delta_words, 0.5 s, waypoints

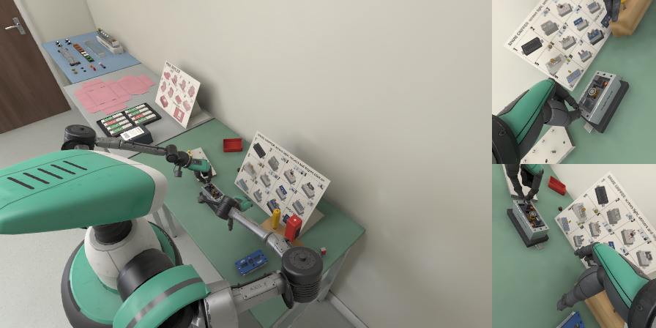R -47 902 631, 0 100 0, 37 0 93, 96, tips 15 -12 123, 21 106 124, 4 106 125, -13 107 122, -28 104 102. L -196 941 853, 9 100 3, -98 9 -18, 0, tips 16 -39 125, 16 -56 126, 7 -44 68, -10 -42 61, -21 -40 55. Base. Camera 1036, -1 70 72, 100 1 0

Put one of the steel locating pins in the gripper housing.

R right 0t500500500i500500500r500500500 L down 5t501494498i501505498m500500500r500500500l500500499 B500500500
